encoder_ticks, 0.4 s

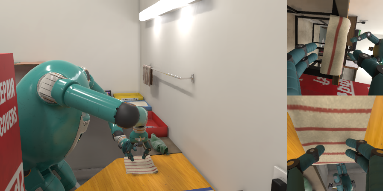R joints 89 48 -81 113 -105 68 76, 396 -38 736, -5 20 -98, -99 -16 2, 40, tips 0 -29 146, 12 28 147, -12 28 146. L joints 38 61 -70 104 -141 -25 0, 375 83 687, 42 -89 -17, 9 -15 98, 70, tips 0 44 146, 12 -43 147, -12 -43 147. Torso joints 410. Base. Camera 410 -1317 1276, 1 98 -18, 100 -1 0
3059,2597,1129,3335,857,2817,2914,40,0,-29,146,12,28,147,-12,28,146,2479,2741,1249,3228,444,1759,2048,70,0,44,146,12,-43,147,-12,-43,147,410,0,0,2048

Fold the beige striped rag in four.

3059,2597,1129,3335,857,2817,2914,40,0,-29,145,12,28,147,-12,28,146,2482,2702,1264,3228,457,1801,2027,70,0,44,146,12,-43,147,-12,-43,147,410,0,0,2048
